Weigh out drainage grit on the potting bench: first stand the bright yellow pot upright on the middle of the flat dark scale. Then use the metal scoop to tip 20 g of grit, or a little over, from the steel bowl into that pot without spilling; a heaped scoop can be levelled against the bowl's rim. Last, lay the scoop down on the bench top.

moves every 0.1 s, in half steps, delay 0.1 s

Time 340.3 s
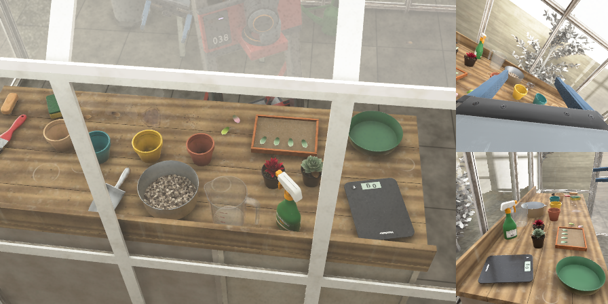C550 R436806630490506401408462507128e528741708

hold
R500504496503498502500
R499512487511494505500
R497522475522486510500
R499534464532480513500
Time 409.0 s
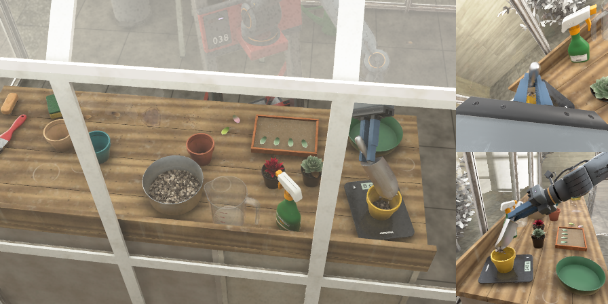C550 R584826508485549414437562547018e547758656

R519504519475484524500
R516506520474488521500
R512504522476490518500
R510506518480494513500
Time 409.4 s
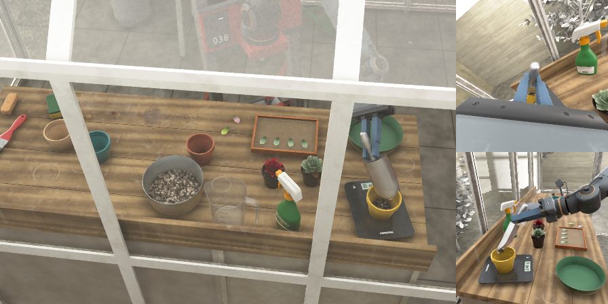C550 R587827512488530405423557528018e548757658

R507504512486496507500
hold
R499500502
hold
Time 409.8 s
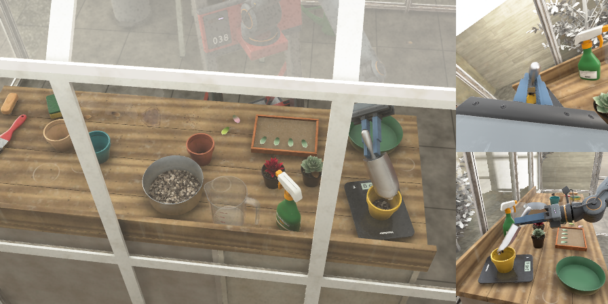C550 R589828514490522403419555521018e549757659

R500498500499500502500
hold
hold
hold
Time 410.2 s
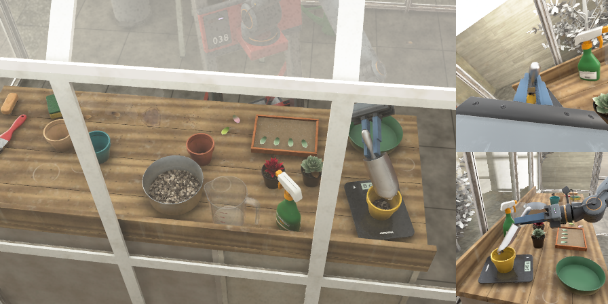C550 R589828514490521403419555521018e549757659

hold
R497496493508502495500
R493492486515504491500
R487488480522508484500
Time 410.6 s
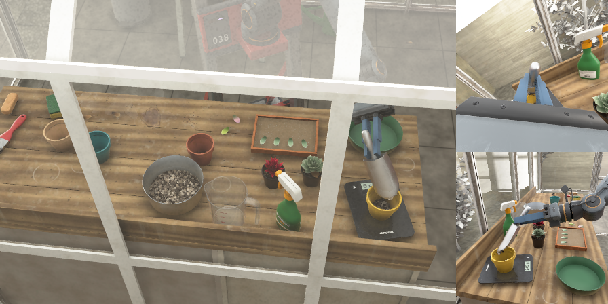C550 R589828514489523403420555522018e549757659

R484488478526512479500
R482490479526516474500
R479494481527522470500
R476502489524526466500
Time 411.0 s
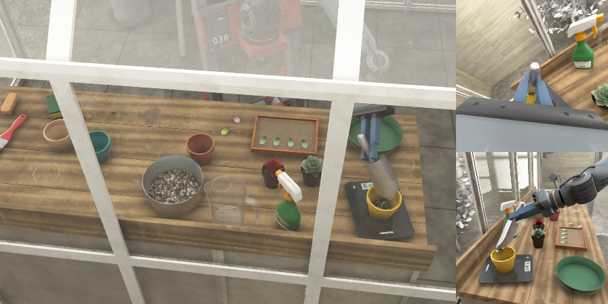C550 R585826509485545412434562543018e547757657

R476508496522530462500
R476510504519534463500
R478512508518536461500
R481516514515538462500
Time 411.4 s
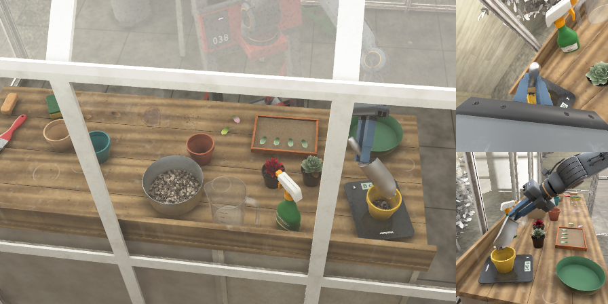C550 R580827508482563425465567565018e546759653

R482518517512540463500
R486518522512542463500
R488520526509540463500
R493520529508542462500
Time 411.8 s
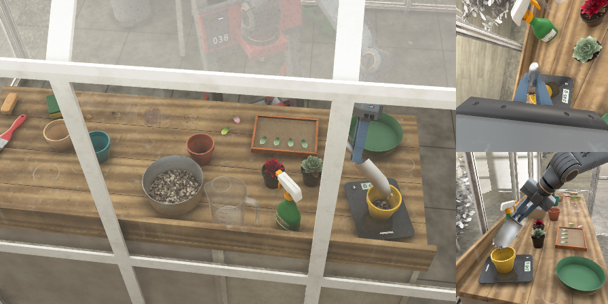C550 R577831512480574435500566575017e546761651

R497522531507542464500
R504522531507542464500
R507522533507542464500
R512520534505542463500
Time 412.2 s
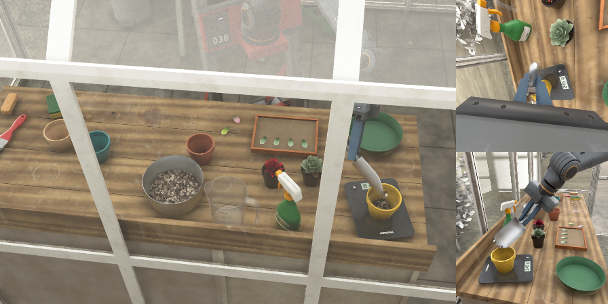C550 R576836519483583446545555570017e545760651

R516522534502542463500
R522524533499542464500
R529526533496540462500
R534524532493540460500
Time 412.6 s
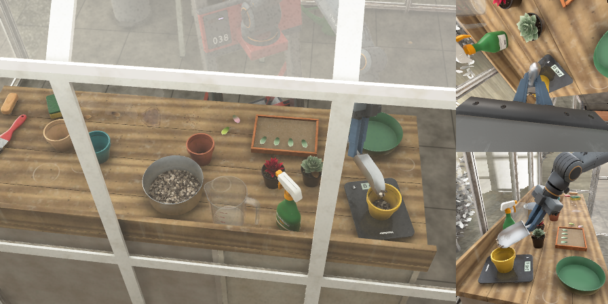C550 R580842526490586451577538551017e544759653

R536522528490538460500
R541522524490536460500
R544518521488536459500
R547512516487534461500
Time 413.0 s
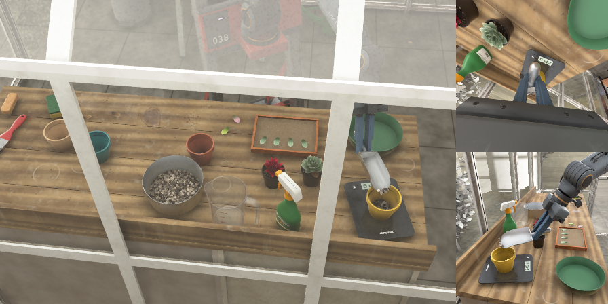C550 R589847532500584445596515524018e543755659

R547506511486532462500
R529502507492520476500
R511500502497506491500
hold
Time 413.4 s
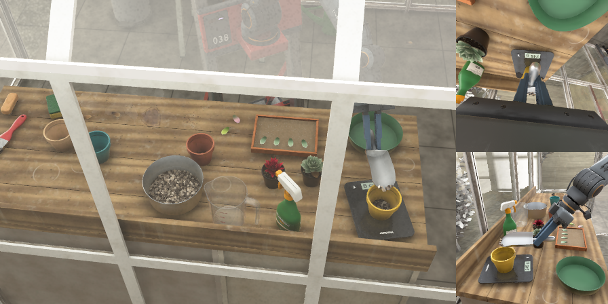C550 R596848534507578438600495505018e544754662

hold
hold
hold
hold
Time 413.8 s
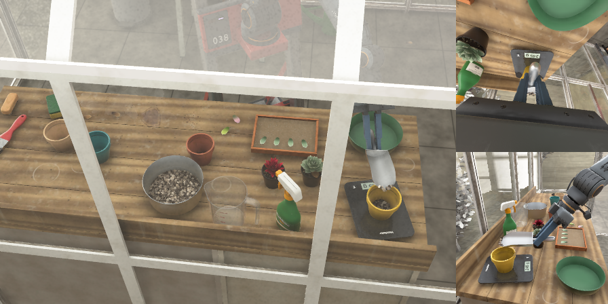C550 R596848534507578438600495505018e543753663

R515490503494512484500
R525478506489522469500
R509462515490520472500
R481452521491512480500
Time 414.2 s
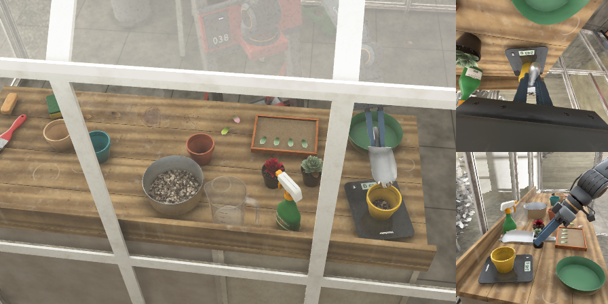C550 R599845535511574433598482495018e543752665

R443446532495506490500
R413452539
R394464546
R387480546500500500500
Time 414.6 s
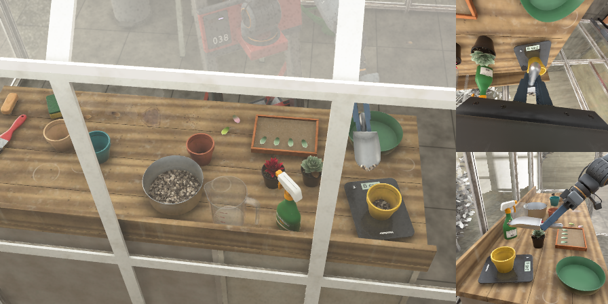C550 R589836541513571431596475492018e534746676

R381488545500502500500
R380490542500504500500
R377492540500508500500
R374494537500512500500
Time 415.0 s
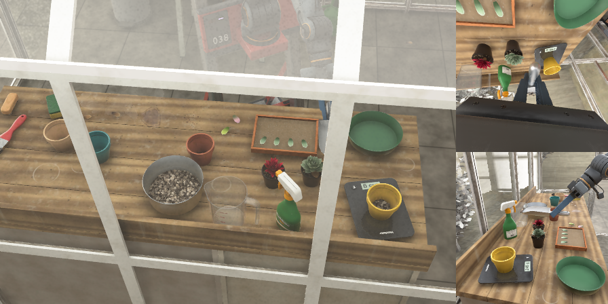C550 R564833551513571430596474492018e524741691

R374494533500516500500
R372496529500518500500
R369498523501524498500
R366500516502530497500
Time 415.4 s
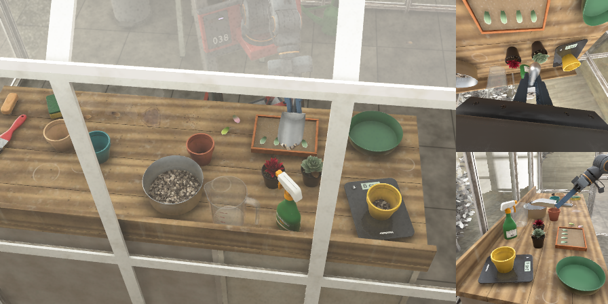C550 R534832559506570429594472481018e519740704

R365506506503534495500
R367510495504536493500
R369514482507540490500
R371516471508542488500
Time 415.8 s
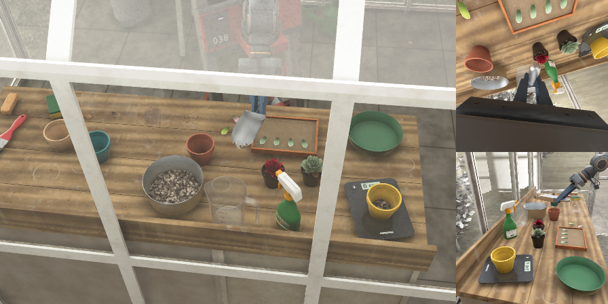C550 R507833560493572431585468458018e518740706

R375522462510542485500
R382522455510542480500
R399518449512540477500
R419508448515540474500
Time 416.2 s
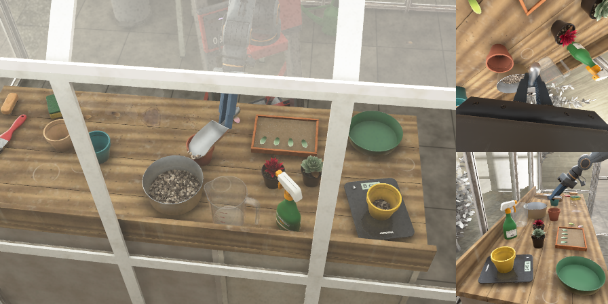C550 R481837552484579441563463432018e515741691

R457494453516536468500
R489478457518530461500
R503470462518526457500
R503472462516526453500
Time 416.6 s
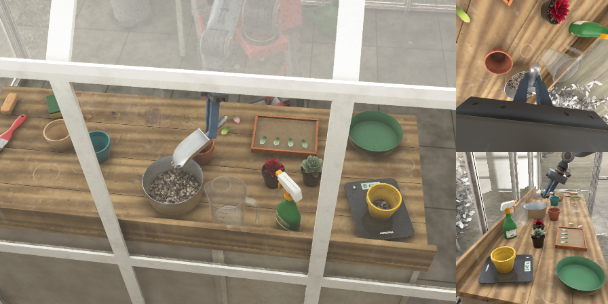C550 R474835543493589456534461414017e509746674

R497476465513526451500
R490478467510524452500
R482484472505524451500
R477488476504524450500
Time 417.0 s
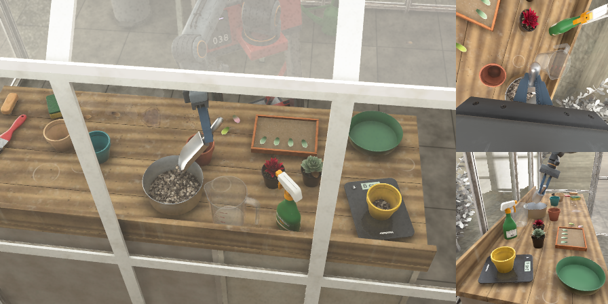C550 R473830535518592464503463407017e500753659

R473494480499524450500
R469500482498524451500
R467510481502522449500
R467522477507516452500
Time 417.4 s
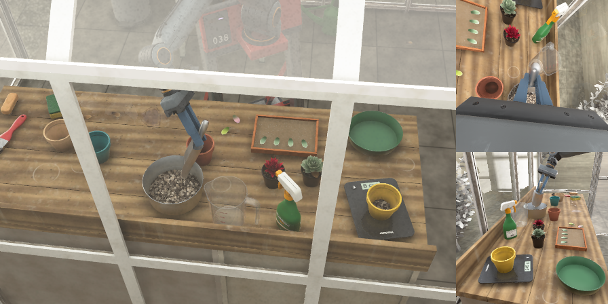C550 R467828531544580459473469409017e489761652

R470532473511512457500
R475530477511510462500
R483526482508508472500
R486516489505506482500
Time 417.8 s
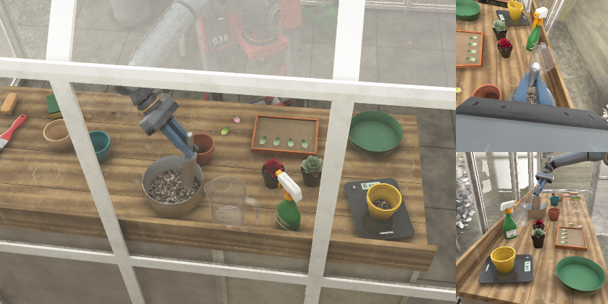C550 R462834526562568460459485410017e475775641

R494508494
hold
hold
hold
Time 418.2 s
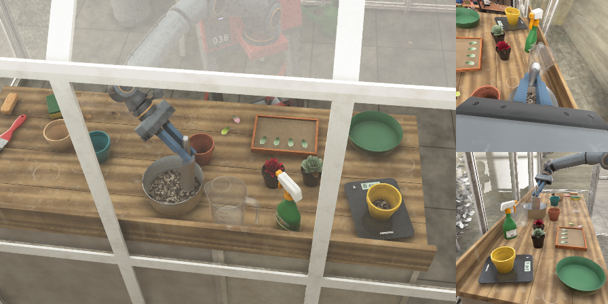C550 R460836524566564460455490411018e472780639

hold
R493516503
R483530504
R462532507502500501500
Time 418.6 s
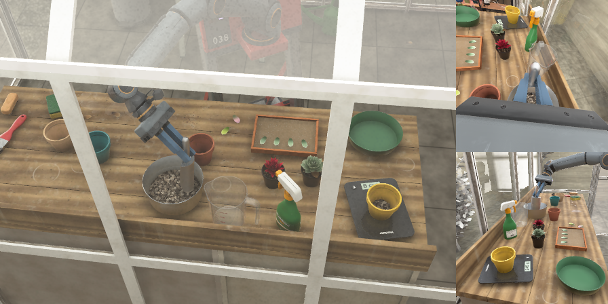C550 R459838525566564460456490411018e472780639

R443522511502500504500
R431514515502502508500
R428508516502502511500
R427502517503502514500
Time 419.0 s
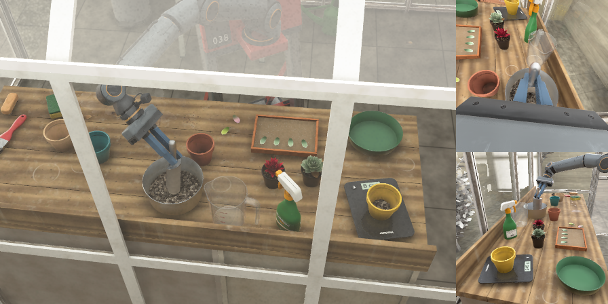C550 R447843527563567460455490411018e466785638

R434504514502502518500
R466504512500502529500
R505508508498504539500
R532510506498506547500
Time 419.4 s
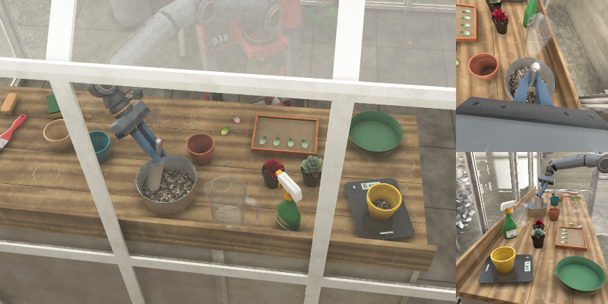C550 R436844530555574461456485411018e464786639

R540514504497506548500
R543518499500502548500
R543518497502500549500
R539518494505496548500
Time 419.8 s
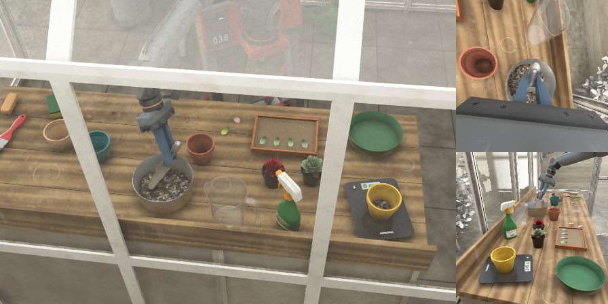C550 R444847530525587458461469413018e481767648

R537514495506490547500
R528510497506484542500
R524504504504478538500
R520500510502474537500
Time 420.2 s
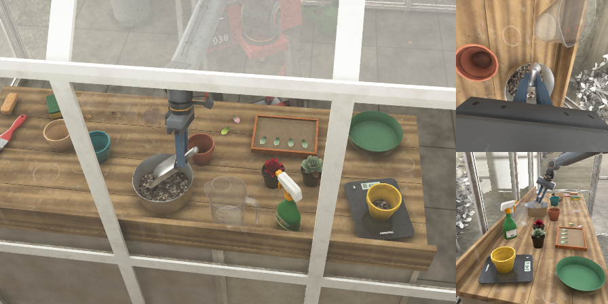C550 R451851530496592462480462410018e494760650

R517498514503472535500
R515498517503470535500
R511498519502470534500
R509498523499472535500
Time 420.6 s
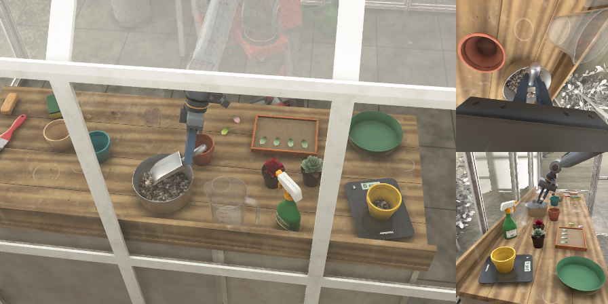C550 R455851533478589460513463408018e501756655

R506500523497472534500
R505500525496474533500
R504500524492476531500
R505500522490480530500
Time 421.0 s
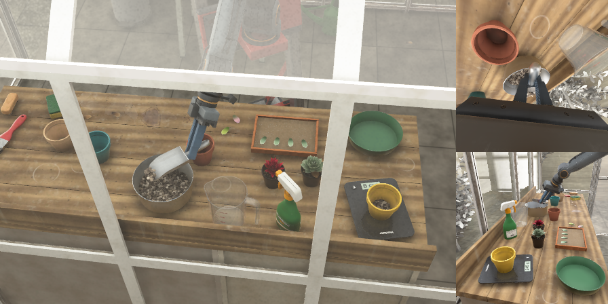C550 R456851538465580452541467415018e506751663

R505500522490484527500
R504500517491486521500
R500500514494488517500
R499500513494490517500
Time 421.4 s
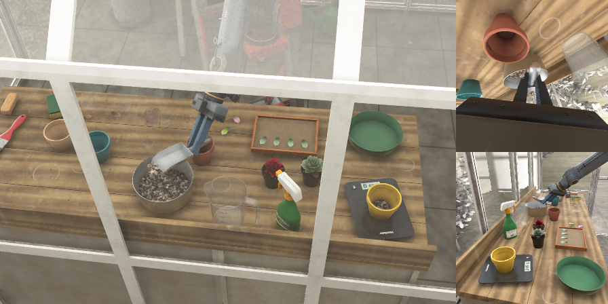C550 R457851542458571443555469422018e509747669

R500500512492490516500
R496500509493492515500
R496500507493494510500
R498498503496496507500
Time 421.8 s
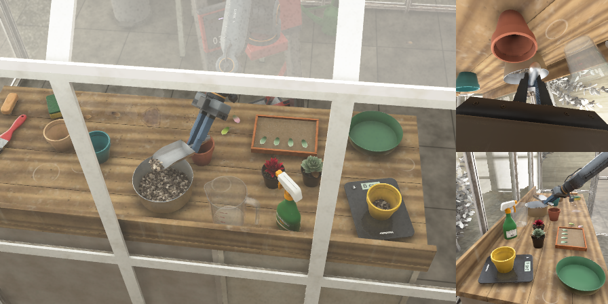C550 R456852544455562436564472428018e509746672

hold
hold
hold
hold
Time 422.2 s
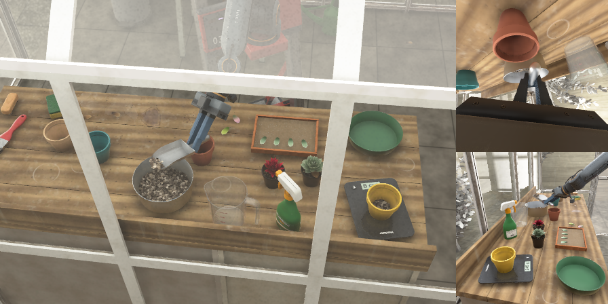C550 R456852544455560434566473430018e509746673

R507486504501498498500
R517470511
R529454518504498498500
R540448526506496499500
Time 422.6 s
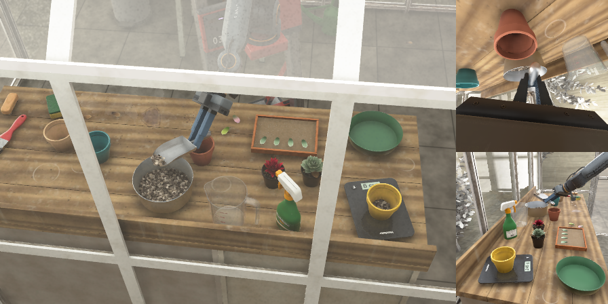C550 R458848546456561434566473430018e510745676

R555444540507490497500
R567450555507484497500
R578464564507478497500
R582480569505474496500
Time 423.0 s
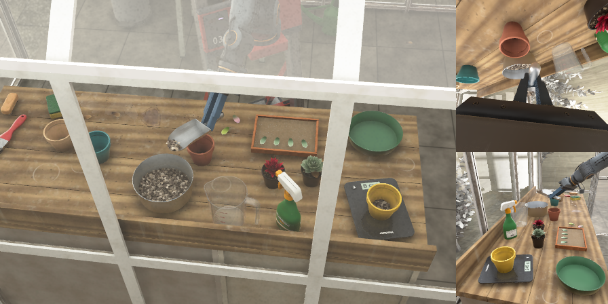C550 R471837556463565434572475435018e515741691

R582488565505472496500
R584492559504470498500
R591494554506470499500
R597496548506468499500
